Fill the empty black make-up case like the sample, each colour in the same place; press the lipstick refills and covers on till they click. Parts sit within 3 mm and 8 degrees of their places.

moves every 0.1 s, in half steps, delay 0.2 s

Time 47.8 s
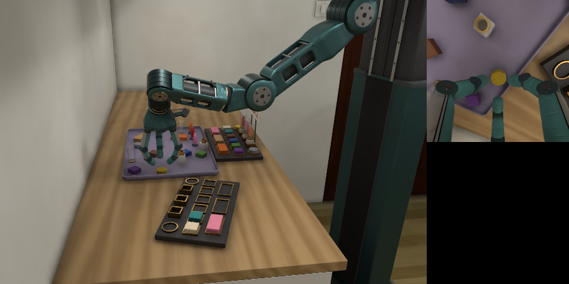C521 R462611502500600500520500402037t500473652i523514652m477513652e527562506

hold
R500514498
R500526498
R500532498
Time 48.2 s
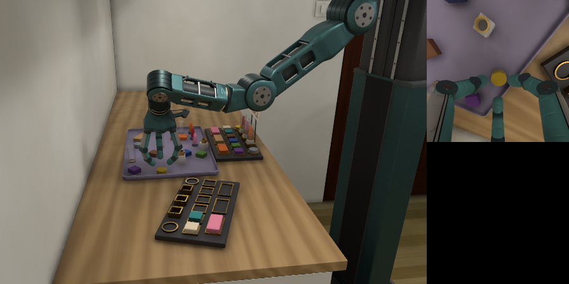C521 R461612502500600500520500402037t500473652i523514652m477513652e527562506

R500530500t500503500i498499500m502499500
R500522500t500505500i496498500m504498500
R500512500t500505500
R500504500t500505500i496498500m504498500
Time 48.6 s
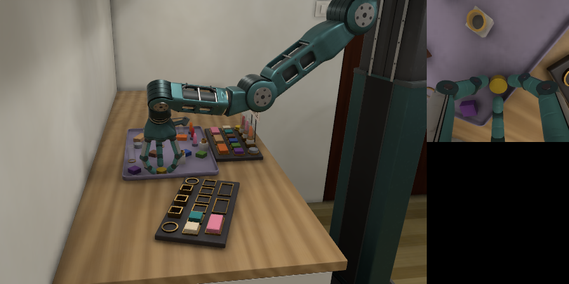C521 R461618502500600500520500402035t500475652i523513652m478513652e528562506

Rt500505500i496498500m504498500
Rt500501500i500500501m504498500
Rt500504498i495497498m505497498
Rt500508496i490494495m510495495
